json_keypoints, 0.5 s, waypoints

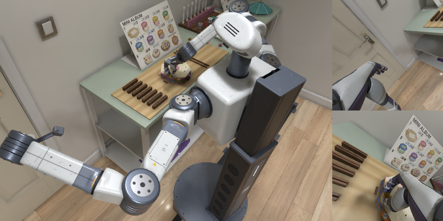R 501 -41 68, 0 0 -100, 100 5 0, 11, tips 9 33 124, 24 56 125, 7 61 125, -10 41 57, -22 42 51. L 228 703 223, 0 0 -100, -100 0 0, 96, tips 15 12 123, 21 -106 124, 4 -106 125, -13 -107 122, -28 -104 102. Base. Camera -374 631 925, 55 -41 -72, -58 -81 1
{"right": {"points": [500.6, -41.8, 188.2, 485.5, -42.3, 68.2, 516.4, -40.6, 68.3], "thumb": [8.7, 32.8, 123.6], "index": [24.0, 56.0, 124.9], "middle": [7.5, 61.4, 125.4], "ring": [-10.0, 41.2, 56.8], "little": [-21.8, 41.6, 51.1]}, "left": {"points": [228.4, 703.3, 342.8, 170.5, 703.3, 222.8, 286.5, 703.3, 222.8], "thumb": [15.0, 12.0, 123.1], "index": [21.1, -105.6, 124.2], "middle": [4.0, -106.2, 125.3], "ring": [-12.6, -106.9, 121.5], "little": [-28.2, -104.4, 102.2]}, "base": [0.0, 0.0, 0.000]}

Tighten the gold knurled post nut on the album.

{"right": {"points": [502.1, -43.8, 187.7, 481.2, -44.7, 67.7, 522.6, -42.7, 67.6], "thumb": [8.9, 26.4, 123.7], "index": [24.5, 61.6, 125.1], "middle": [8.0, 67.4, 125.4], "ring": [-9.8, 40.7, 56.2], "little": [-21.5, 41.8, 50.9]}, "left": {"points": [228.7, 702.9, 343.1, 170.7, 702.9, 223.1, 286.7, 702.9, 223.1]}}
